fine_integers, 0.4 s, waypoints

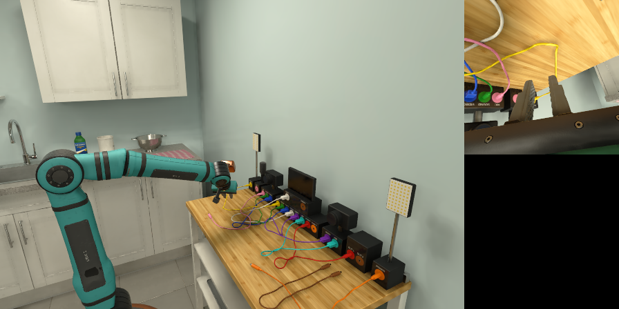R 643 10 948, 50 42 -76, -65 76 -1, 22. Camera -49 -910 1482, 60 76 -27, 78 -62 -3
64264,979,94769,-8464,23004,3089,2165

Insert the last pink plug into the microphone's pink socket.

54100,1155,91632,-13844,19322,6359,2165
